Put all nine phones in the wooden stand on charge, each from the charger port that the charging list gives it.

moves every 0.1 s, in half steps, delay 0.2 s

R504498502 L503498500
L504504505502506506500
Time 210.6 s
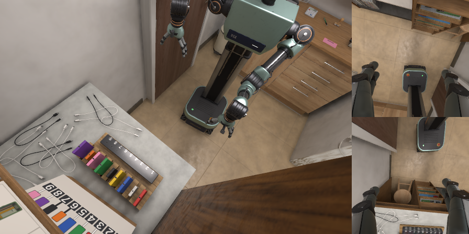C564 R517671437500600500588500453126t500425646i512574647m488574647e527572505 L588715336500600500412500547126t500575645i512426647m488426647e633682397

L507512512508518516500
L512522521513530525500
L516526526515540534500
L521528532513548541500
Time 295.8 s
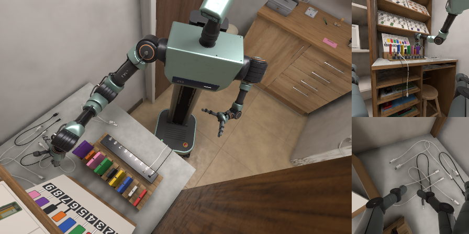C564 R377716291441580490461483590061t500484646i512603628m488521647e433691369 L584740356412480457455505589126t500596632i512397628m488397628e643687427

R429544559505528519500
R437550555505522519500
R445554546505516519500
R460552533504508515500
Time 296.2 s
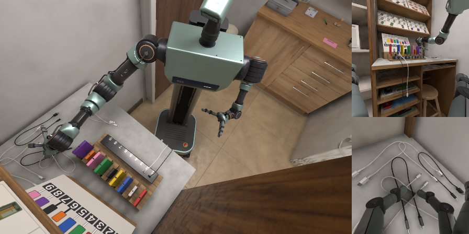C564 R362725303433574506482476595061t500484646i512603628m488521647e432690372 L584740356412480457455505589126t500596632i512397628m488397628e643687427

R478540518502502509500
R492522509
hold
hold
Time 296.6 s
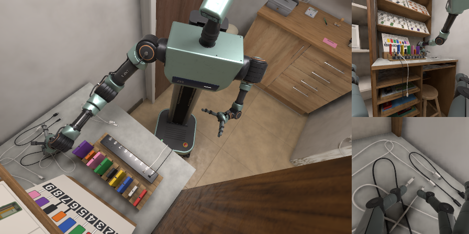C564 R352736310426566514492471595061t500484646i512603628m488521647e433692372 L584740356412480457455505589126t500596632i512397628m488397628e643687427

hold
hold
hold
R501496502
R503496500
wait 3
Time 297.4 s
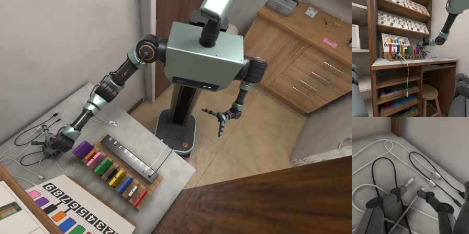C564 R352736310426566514492471595061t500484646i512603628m488521647e433692372 L584740356412480457455505589126t500596632i512397628m488397628e643687427

Rt500503500m500499500
hold
Rm500499500
Rm500499500
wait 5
R484502503502502499500
R468506503503502497500
R464508501505502496500
R472510500
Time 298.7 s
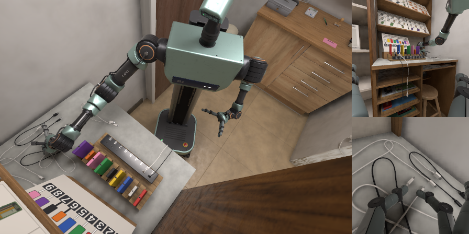C564 R351737310427566514492471595057t500487646i512603628m488520647e433692371 L584740356412480457455505589126t500596632i512397628m488397628e643687427

R483514501
R493518504
R499516506500500500500
R502510506
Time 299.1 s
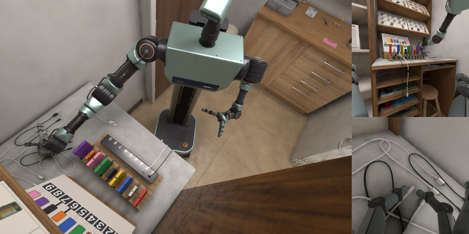C564 R345740310428568516492469595057t500487646i512603628m488520647e433688364 L584740356412480457455505589126t500596632i512397628m488397628e643687427

hold
hold
hold
hold
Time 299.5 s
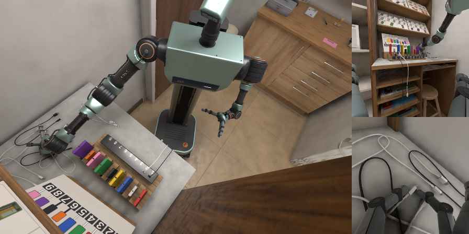C564 R344743311428568517492469595057t500487646i512603628m488520647e433688364 L584740356412480457455505589126t500596632i512397628m488397628e643687427

Rm500486497
hold
Rm500486497
Rm500490497
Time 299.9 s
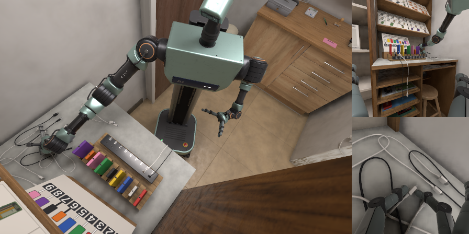C564 R344742311428568516492469595056t500487646i512603628m488517646e433688364 L584740356412480457455505589126t500596632i512397628m488397628e643687427

Rt500501499m500487495
Rt500503499m500486494
Rt500506497m500486493
Rt500511495m500487493
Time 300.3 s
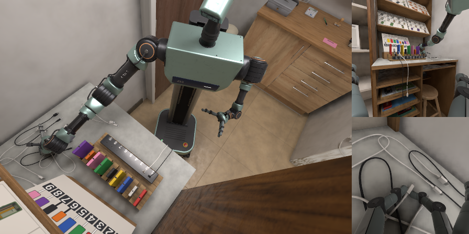C564 R344742311428568516492469595051t500485646i512603628m488503643e433688364 L584740356412480457455505589126t500596632i512397628m488397628e643687427

Rt500515493m500488494
Rt500518492m500489494
R503498503
hold
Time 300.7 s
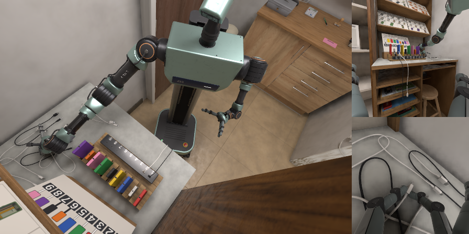C564 R344742311428568516492469595050t500486645i512603628m488502643e433688364 L584740356412480457455505589126t500596632i512397628m488397628e643687427

hold
Rt500500499m500497498
Rt500502498m500491494
Rt500504497m500487492
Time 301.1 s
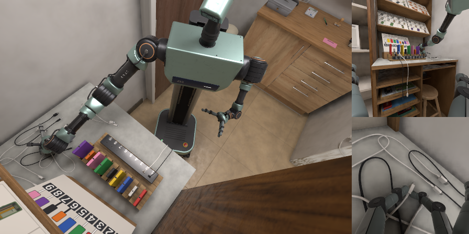C564 R345743311428568516492469595048t500489645i512603628m488505644e433688364 L584740356412480457455505589126t500596632i512397628m488397628e643687427

Rt500509495
Rt500513493
Rt500516492m500489493
Rt500519491
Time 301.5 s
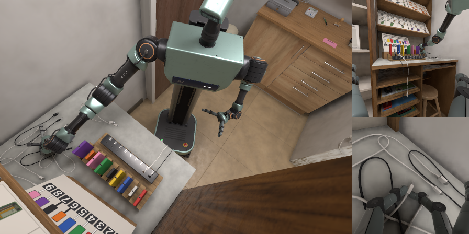C564 R344743311428568516492469595049t500487644i512603628m488503642e433688364 L584740356412480457455505589126t500596632i512397628m488397628e643687427

Rt500521490
hold
hold
hold
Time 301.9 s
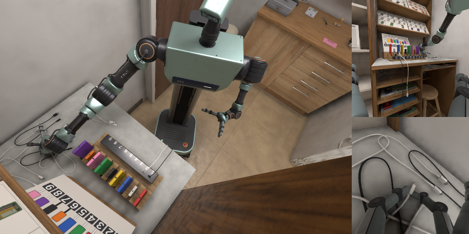C564 R344743311428568516492469595046t500492643i512603628m488507643e433688364 L584740356412480457455505589126t500596632i512397628m488397628e643687427

hold
R501494502 L501496502
R501486502e500486500 L501486502e500488500
R501472502e500472497 L501474502e499474498
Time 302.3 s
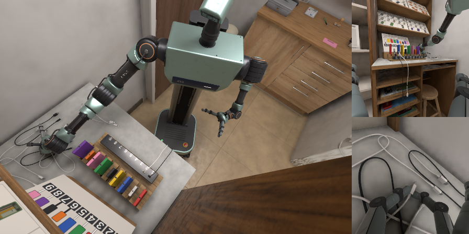C564 R345743311428568516492469595046t500493643i512603628m488508643e433688364 L584740356412480457455505589126t500596632i512397628m488397628e643687427

R501460502e502460499 L501462502e499462498
R501452502e498458501 L501454502e503456500
R501444502e497458505 L503448503e507450502
R501446502e497458505 L501450502e507452502
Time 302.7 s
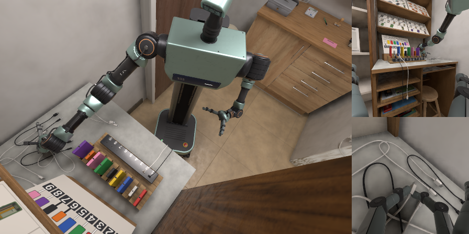C564 R344736311428568516492469595046t500493643i512603628m488508643e433683364 L584733356412480457455505589126t500596632i512397628m488397628e643682428

R501454502e498460501 L501456502e503458500
R501460502e500460500 L501460502e500462500
R501460502e500460500 L501460502e500460500
R503458500e500460500 L501460502e500460500
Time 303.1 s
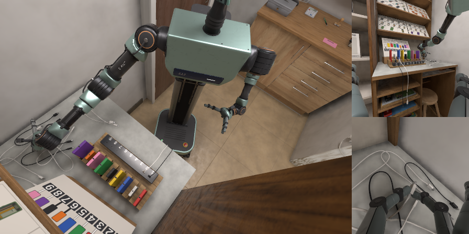C564 R344725311428568516492469595046t500493643i512603628m488508643e433674365 L584723356412480457455505589126t500596632i512397628m488397628e644672428

R503460500e500460500 L501462502e499462498
R501458502e500460500 L503460503e500460500
R503458503e500460500 L501460502e500460500
R503460503e500460500 L501462502e499462498
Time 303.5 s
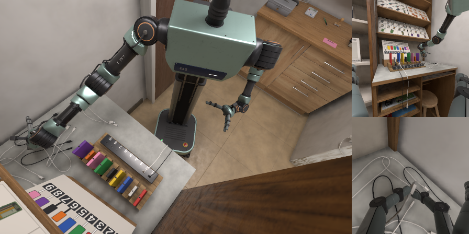C564 R344717311428568516492469595046t500493643i512603628m488508643e433665365 L584714356412480457455505589126t500596632i512397628m488397628e644663428

R501458502e500460500 L503460500e500460500
R501456502e500458500 L503460500e500460500
R501464502e500460497 L501466502e496464498
R501476502e503464495 L501476502e492474496
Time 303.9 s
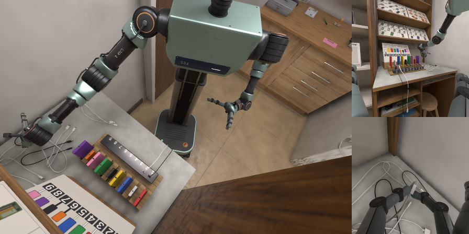C564 R344708311428568516492469595045t500493643i512603628m488508643e433656365 L584705356412480457455505589126t500596632i512397628m488397628e644654428

R503488500 L501488502
L501496502
R501496502
hold
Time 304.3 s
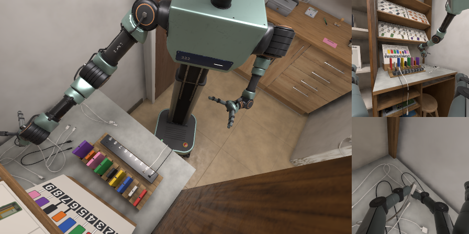C564 R345704311428568516492469595045t500493643i512603628m488508643e434649364 L584701356412480457455505589126t500596632i512397628m488397628e643649427

hold
hold
hold
R501472502499502498500
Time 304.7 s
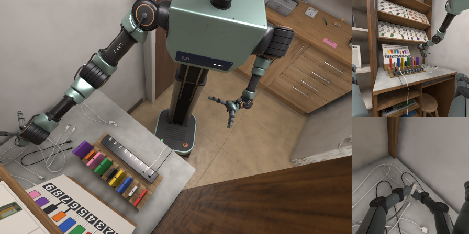C564 R344704311428568516492469595045t500493643i512603628m488508643e433650364 L584701356412480457455505589126t500596632i512397628m488397628e643649427

R503444497495504494500
R521424491483510480500
R542416488475516464500
R553426495472522451500
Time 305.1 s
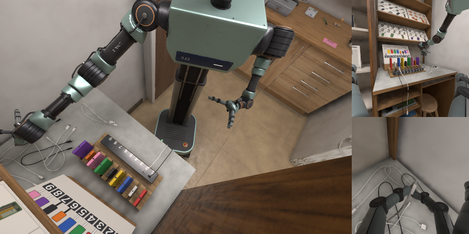C564 R345697310431571516494472596045t500493643i512603628m488508643e432649365 L584701356412480457455505589126t500596632i512397628m488397628e643649427

R551438512471530441500
R530446545479538440500
R506440579485542445500
R492428590489542452500
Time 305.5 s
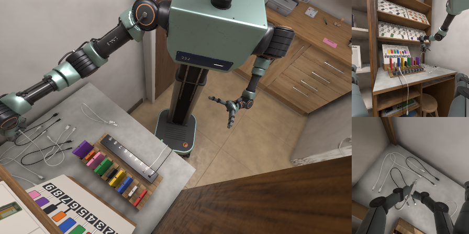C564 R355684310459591509503491600045t500493643i512603628m488508643e423640370 L584701356412480457455505589126t500596632i512397628m488397628e643649427

R489414590488538458500
R501400564482524466500
R513386534474510472500
R533388499472494479500
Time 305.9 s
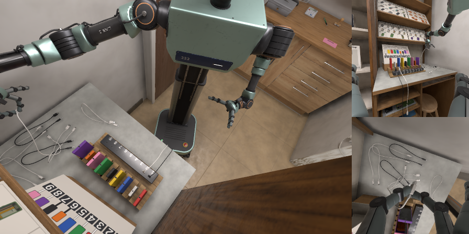C564 R355668328499600504532496595045t500493643i512603628m488508643e413626378 L584701356412480457455505589126t500596632i512397628m488397628e643649427

R551396471470480486500
R565410453470470489500
R576420447471462490500
R586430447474460493500
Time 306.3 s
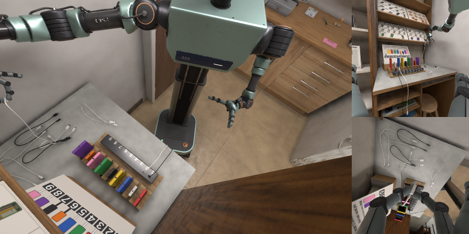C564 R363645326513598484525512596045t500493643i512603628m488509643e409614388 L584701356412480457455505589126t500596632i512397628m488397628e643649427

R593438452475460495500
R600444458476456494500
R608450465478456492500
R615458469480456491500
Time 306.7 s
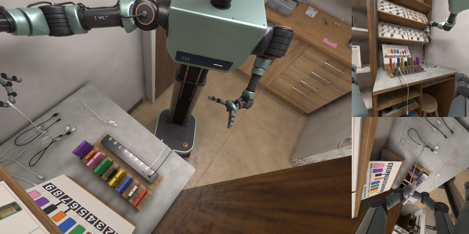C564 R382630315524593472497530595045t500493643i512603628m488509643e408611390 L584701356412480457455505589126t500596632i512397628m488397628e643649427

R614466478482456491500
R618472485482454491500
R621478493484454490500
R621482501487454490500
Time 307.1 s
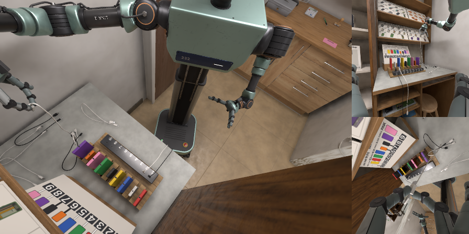C564 R406622309539587470469544584045t500493643i512603628m488509643e408611390 L584701356412480457455505589126t500596632i512397628m488397628e643649427

R619486508488456489500
R618490517488456486500
R620496525490456485500
R618498532490456485500
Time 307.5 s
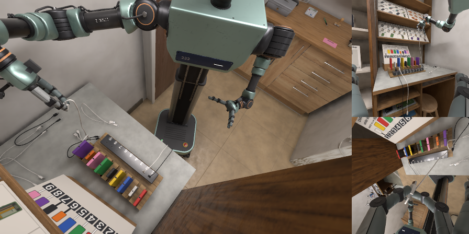C564 R432618309554581477446554565045t500494643i512603628m488509643e409614389 L584701356412480457455505589126t500596632i512397628m488397628e643649427

R614500538492456484500
R614504543493456482500
R609506547495458481500
R609508555495458478500
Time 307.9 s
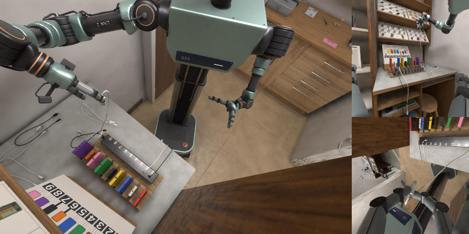C564 R458618317567573493435564541045t500494643i512603628m488509643e410619387 L584701356412480457455505589126t500596632i512397628m488397628e643649427

R607508560495458475500
R603508565495460473500
R599508566496462470500
R597508567496464467500
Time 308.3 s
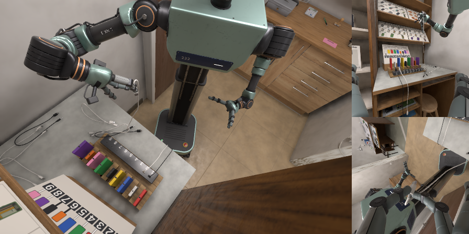C564 R481620330578562513437576518045t500494643i512603628m488509643e414629383 L584701356412480457455505589126t500596632i512397628m488397628e643649427

R597506567495466463500
R596502566495472457500
R592498561496478454500
R588498546497488453500
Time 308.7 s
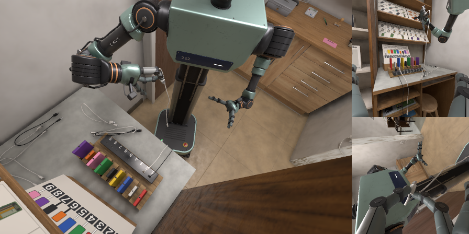C564 R500621343584544531453588502045t500494643i512603628m488509643e425647379 L584701356412480457455505589126t500596632i512397628m488397628e643649427

R582502530500498453500
R572526502506512464500
R560554479513524479500
R537584469517524499500
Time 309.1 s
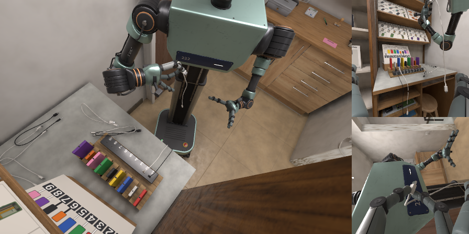C564 R522621353592510538490599497045t500494643i512603628m488509643e451670383 L584701356412480457455505589126t500596632i512397628m488397628e643649427

R513604469517520517500
R492614475516516526500
R482616484517512530500
R474616490517508533500
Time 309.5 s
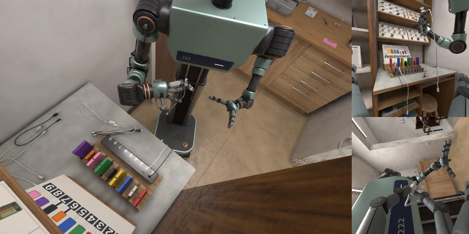C564 R529641346597508524489599511045t500494643i512603628m488509643e472678398 L585701356412480457455505589126t500596632i512397628m488397628e643649428

R469614497517506533500
R463610502514506533500
R457608502514506533500
R453608497511510529500
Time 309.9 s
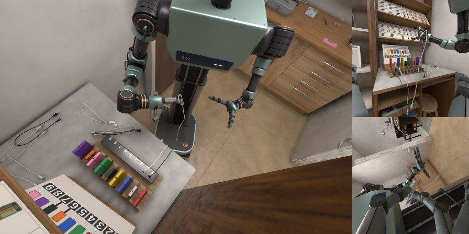C564 R523667344594527520468592525045t500494643i512603628m488509643e469676407 L584701356412480457455505589126t500596632i512397628m488397628e643649427

R451604488507516528500
R452598470503524526500
R455588449499532521500
R457574429500540518500
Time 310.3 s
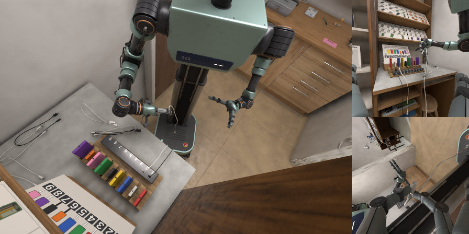C564 R514688343589543516454582534045t500494643i512603628m488509643e462673413 L584701356412480457455505589126t500596632i512397628m488397628e643649427

R457562414501546517500
R454550403506552516500
R452540405512552514500
R469522440509534508500
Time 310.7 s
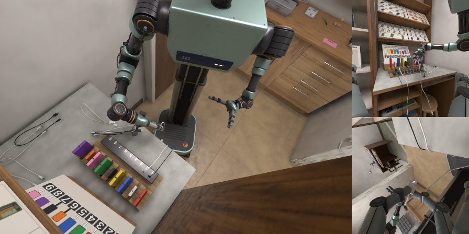C564 R502707326582557489456574551045t500494643i512603628m488509643e459672412 L584701356412480457455505589126t500596632i512397628m488397628e643649427

R488506476503516503500
hold
hold
hold
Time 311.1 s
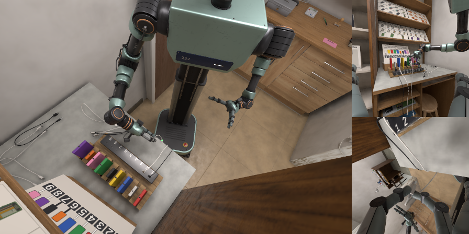C564 R496712315575561476464569563045t500494643i512603628m488509643e459673408 L584701356412480457455505589126t500596632i512397628m488397628e643649427

hold
R474512459513526503500
R448526419527552504500
R436528405531560503500
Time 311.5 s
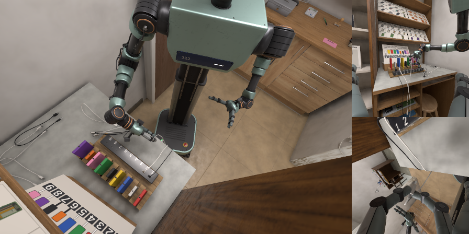C564 R496712314574562474466568565045t500494643i512603628m488509643e459673408 L584701356412480457455505589126t500596632i512397628m488397628e643649427

R435528403533562502500
R443532412526554500500
R452540423520542499500
R470544455510524500500
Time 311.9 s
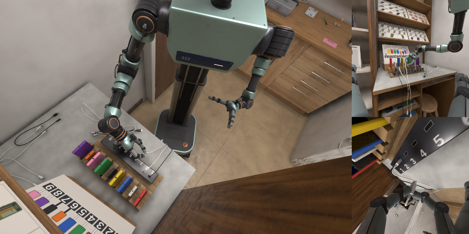C564 R482719293559570460499550587045t500494643i512603628m488509643e459674397 L584701356412480457455505589126t500596632i512397628m488397628e643649427

R485542479
R495526494
hold
hold
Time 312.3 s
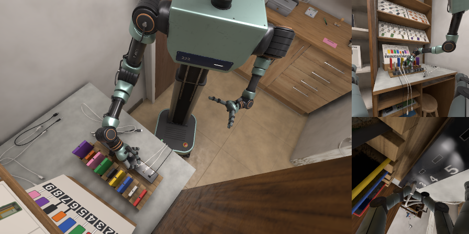C564 R476728284553573457513544589045t500494643i512603628m488509643e462675387 L584701356412480457455505589126t500596632i512397628m488397628e643649427

R501498502501500502500
hold
hold
hold
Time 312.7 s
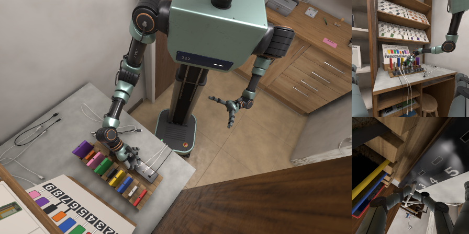C564 R476728284553573457513544589045t500494643i512603628m488509643e462675386 L584701356412480457455505589126t500596632i512397628m488397628e643649427

hold
hold
R498500501
hold
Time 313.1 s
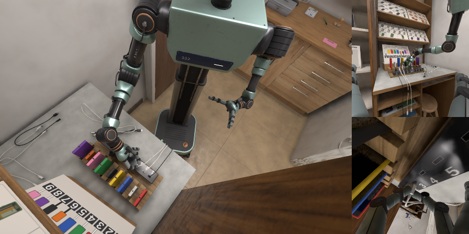C564 R476728284553573457512544589045t500494643i512603628m488509643e462675386 L584701356412480457455505589126t500596632i512397628m488397628e643649427

hold
hold
hold
hold
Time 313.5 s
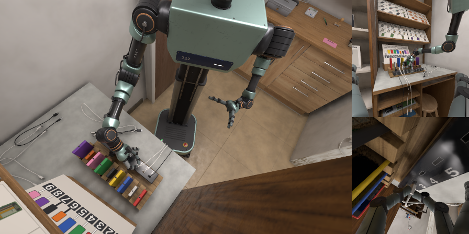C564 R476728284553573457512544589045t500494643i512603628m488509643e462675386 L584701356412480457455505589126t500596632i512397628m488397628e643649427

hold
hold
hold
hold
hold
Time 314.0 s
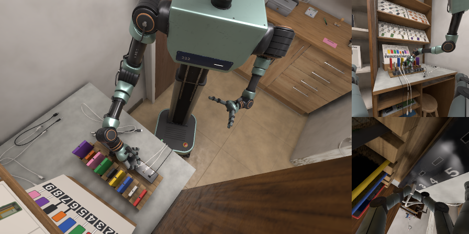C564 R476728284553573457512544589045t500494643i512603628m488509643e462675386 L584701356412480457455505589126t500596632i512397628m488397628e643649427

hold
hold
hold
hold
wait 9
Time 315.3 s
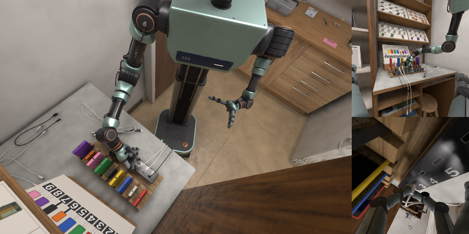C564 R476728284553573457512544589045t500494643i512603628m488509643e462675386 L584701356412480457455505589126t500596632i512397628m488397628e643649427

hold
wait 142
R500498503499500498500
R500498500497498497500
R500500500493498495500
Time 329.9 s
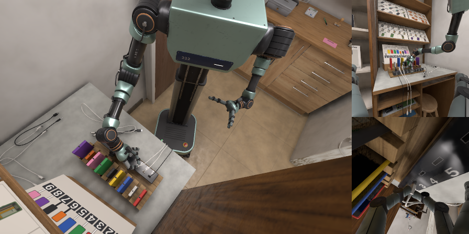C564 R476728284553573457512544589045t500494643i512603628m488509643e462675386 L584701356412480457455505589126t500596632i512397628m488397628e643649427

R500500497493498495500
R502500499495496494500
R503498497493496495500
R502500499493498495500
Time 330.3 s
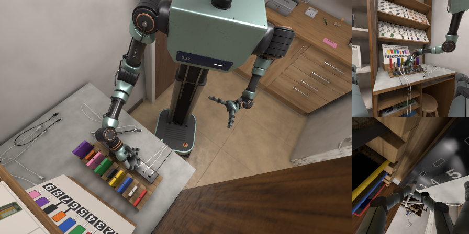C564 R476728284555570455513546588045t500494643i512603628m488509643e461674386 L584701356412480457455505589126t500596632i512397628m488397628e643649427

R500502500496498495500
R500504500
R500506500
R500508500
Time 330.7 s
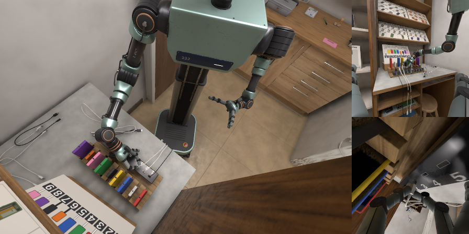C564 R476729283559566454512549586045t500494643i512603628m488509643e461674386 L584701356412480457455505589126t500596632i512397628m488397628e643649427

R500510500
R499512498
R499516498
R499520498
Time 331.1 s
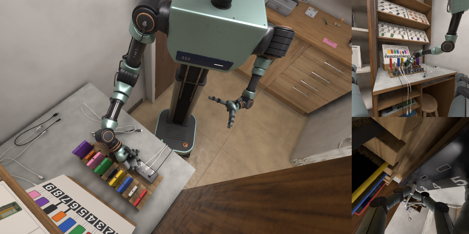C564 R476730283559566454512550586045t500494643i512603628m488509643e461674385 L584701356412480457455505589126t500596632i512397628m488397628e643649427

R498522501t500494502
R498522501t500493502
R500518500t500494500
Rt500503496
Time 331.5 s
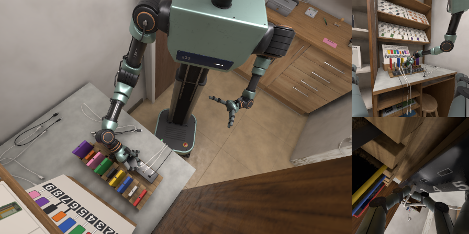C564 R476732283560566454512550586047t500491643i512603628m488507642e461674383 L585701357412480457455505589126t500596632i512397628m488397628e643649427

R499508496t500509495i500500501
R499506496t500516493i500498503
R497500497
R497496497t500506501i500501499
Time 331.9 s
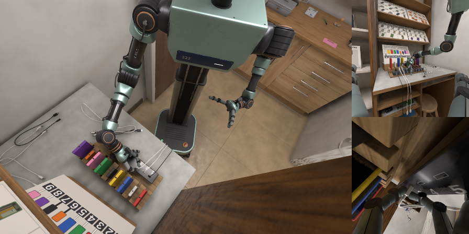C564 R476733283560566455512548587051t500485644i512603629m488502640e462674383 L585701357412480457455505589126t500596632i512397628m488397628e643649427

R497496497t500510500i500505495
R497496497t500514498
Rt500518493
hold
